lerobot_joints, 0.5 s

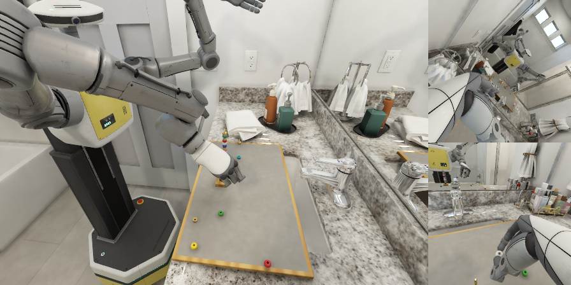R joints 118 59 -121 113 -124 49 -40, 649 -170 99, 28 36 -89, 83 -56 3, 3, tips 17 37 122, 19 64 124, 7 47 73, -10 45 65. L joints 74 57 -2 119 68 -99 136, 608 229 552, 50 -85 -19, -77 -53 35, 104, tips 9 10 133, 25 -112 135, 7 -113 135, -11 -113 131. Torso joints 677. Base. Camera 717 -609 512, -23 80 -55, 97 26 -2
{"right_j1.pos": 118.1, "right_j2.pos": 58.7, "right_j3.pos": -121.1, "right_j4.pos": 113.0, "right_j5.pos": -124.1, "right_j6.pos": 49.4, "right_j7.pos": -40.4, "right_grip.pos": 3, "right_thumb_x.pos": 17.4, "right_thumb_y.pos": 36.8, "right_thumb_z.pos": 122.1, "right_index_x.pos": 18.5, "right_index_y.pos": 64.3, "right_index_z.pos": 123.8, "right_middle_x.pos": 7.1, "right_middle_y.pos": 47.3, "right_middle_z.pos": 73.0, "right_ring_x.pos": -10.5, "right_ring_y.pos": 44.5, "right_ring_z.pos": 64.8, "left_j1.pos": 74.0, "left_j2.pos": 56.9, "left_j3.pos": -2.2, "left_j4.pos": 118.6, "left_j5.pos": 67.9, "left_j6.pos": -99.1, "left_j7.pos": 136.4, "left_grip.pos": 100, "left_thumb_x.pos": 8.8, "left_thumb_y.pos": 9.9, "left_thumb_z.pos": 133.1, "left_index_x.pos": 24.9, "left_index_y.pos": -112.5, "left_index_z.pos": 134.8, "left_middle_x.pos": 6.5, "left_middle_y.pos": -112.5, "left_middle_z.pos": 135.3, "left_ring_x.pos": -11.4, "left_ring_y.pos": -113.3, "left_ring_z.pos": 131.3, "t1.pos": 676.9, "forward.pos": 0.0, "left.pos": 0.0, "turn_left.pos": 0.0}

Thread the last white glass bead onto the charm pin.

{"right_j1.pos": 127.2, "right_j2.pos": 59.9, "right_j3.pos": -119.0, "right_j4.pos": 121.8, "right_j5.pos": -115.8, "right_j6.pos": 56.4, "right_j7.pos": -38.6, "right_grip.pos": 0, "right_thumb_x.pos": 17.4, "right_thumb_y.pos": 40.1, "right_thumb_z.pos": 121.3, "right_index_x.pos": 19.5, "right_index_y.pos": 60.3, "right_index_z.pos": 121.8, "right_middle_x.pos": 7.1, "right_middle_y.pos": 47.3, "right_middle_z.pos": 72.1, "right_ring_x.pos": -10.4, "right_ring_y.pos": 44.1, "right_ring_z.pos": 64.6, "left_j1.pos": 74.1, "left_j2.pos": 56.8, "left_j3.pos": -2.4, "left_j4.pos": 118.4, "left_j5.pos": 67.7, "left_j6.pos": -99.0, "left_j7.pos": 136.3, "left_grip.pos": 100, "left_thumb_x.pos": 8.8, "left_thumb_y.pos": 9.9, "left_thumb_z.pos": 133.1, "left_index_x.pos": 24.9, "left_index_y.pos": -112.5, "left_index_z.pos": 134.8, "left_middle_x.pos": 6.5, "left_middle_y.pos": -112.5, "left_middle_z.pos": 135.3, "left_ring_x.pos": -11.4, "left_ring_y.pos": -113.3, "left_ring_z.pos": 131.3, "t1.pos": 676.6, "forward.pos": 0.0, "left.pos": 0.0, "turn_left.pos": 0.0}
